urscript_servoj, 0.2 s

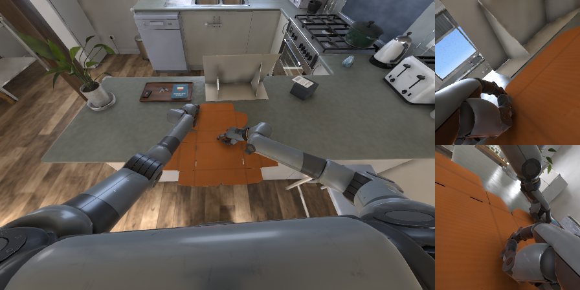R joints 22 47 -52 101 50 -31 -5, 542 -94 1, 11 14 -98, 60 78 18, 0, tips 36 77 94, 29 110 121, 6 40 65, -13 37 59. L joints 43 3 -19 35 15 -17 6, 767 99 -13, 31 -10 -95, -90 28 -33, 0, tips 35 -78 94, 30 -112 120, 6 -40 64, -13 -38 60. Torso joints 809. Base. Head -4 57. Camera 118 -4 650, 54 -4 -84, -7 -100 0
servoj([0.3924, 0.8183, -0.9153, 1.7676, 0.8757, -0.5441, -0.0811]) # right
rq_move(255) # right
set_thumb([0.036, 0.077, 0.094]) # right
set_index([0.029, 0.110, 0.121]) # right
set_middle([0.006, 0.040, 0.065]) # right
set_ring([-0.013, 0.037, 0.059]) # right
servoj([0.7436, 0.0518, -0.3320, 0.6127, 0.2534, -0.3050, 0.0997]) # left
rq_move(255) # left
set_thumb([0.035, -0.078, 0.094]) # left
set_index([0.030, -0.112, 0.120]) # left
set_middle([0.006, -0.040, 0.064]) # left
set_ring([-0.013, -0.038, 0.060]) # left
set_torso([0.809])
set_base([0.000, 0.000, 0.0000])
set_head([-0.0655, 0.9996])

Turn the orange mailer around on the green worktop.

servoj([0.3976, 0.8137, -0.9199, 1.7600, 0.8744, -0.5546, -0.0794]) # right
set_index([0.029, 0.107, 0.121]) # right
servoj([0.7558, 0.0511, -0.3386, 0.5948, 0.2720, -0.3071, 0.0912]) # left
set_thumb([0.036, -0.078, 0.095]) # left
set_index([0.030, -0.108, 0.121]) # left
set_middle([0.006, -0.040, 0.065]) # left
set_base([0.000, 0.000, 0.0005])
